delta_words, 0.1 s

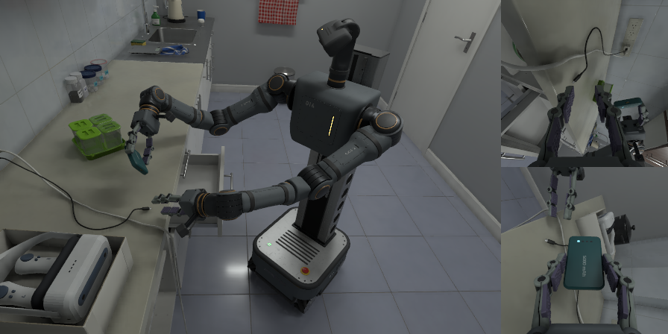R -309 535 742, -1 40 -92, -37 -85 -37, 61. L -218 626 623, -85 40 35, -43 -90 -1, 36. Camera 1537, 4 60 80, 100 -6 0

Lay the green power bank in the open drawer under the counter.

R right 0 tipaway 0 close 9 L right 4 up 2 near 1 tipaway 0
